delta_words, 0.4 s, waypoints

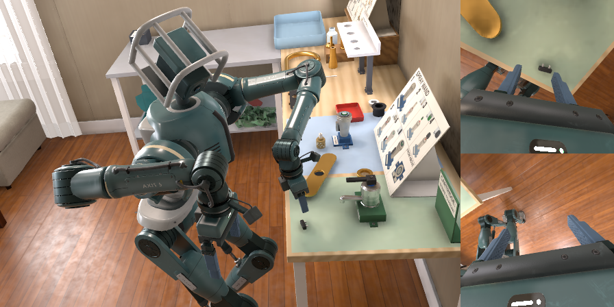R -104 696 678, 0 100 0, -34 0 -94, 110. L 96 942 1097, 16 99 4, 22 0 -98, 58. Base. Camera 1023, -7 55 83, 99 13 0

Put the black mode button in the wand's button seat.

R tipaway 0 L left 16 down 19 near 35 cw 2 B500500500
